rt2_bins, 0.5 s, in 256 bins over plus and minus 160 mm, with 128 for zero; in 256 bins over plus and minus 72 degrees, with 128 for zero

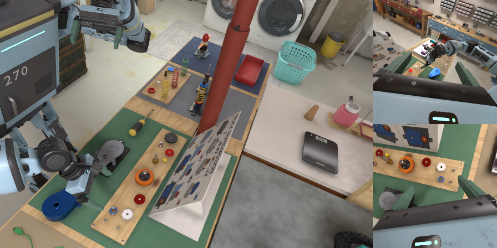R 552 -209 135, 48 24 -84, 42 -91 -3, 110. L 381 27 481, 41 -87 -29, -90 -43 0, 110. Base. Camera 841 -521 884, -17 68 -71, 91 39 16

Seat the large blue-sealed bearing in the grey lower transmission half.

0 129 129 125 125 128 129 0 128 128 128 128 128 128 0 128 128 128
